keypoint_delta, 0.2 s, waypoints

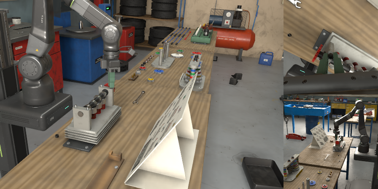R -112 416 1067, 0 100 0, 34 1 -94, 12. Base. Camera 1400, 2 40 92, 100 -5 0

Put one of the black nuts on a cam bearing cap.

R500500500498501507503501493 B500500500
